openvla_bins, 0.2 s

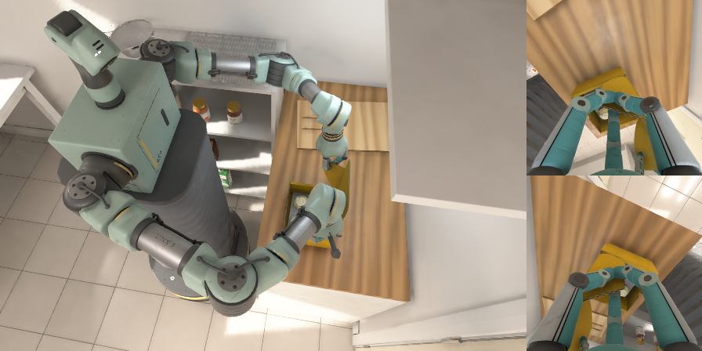R 180 171 937, 16 46 88, -94 -20 27, 0, tips 0 -6 146, 7 2 145, -7 5 147. L 220 -37 1039, 14 54 83, 99 -6 -13, 0, tips 0 6 146, 7 -2 146, -7 -5 146. Base. Camera 1099, -2 -49 -87

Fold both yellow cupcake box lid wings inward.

128 127 128 128 129 130 28 128 128 128 128 128 128 128 128 128 127 128 127 128 126 125 27 128 128 128 128 128 128 128 128 128 128 128 128
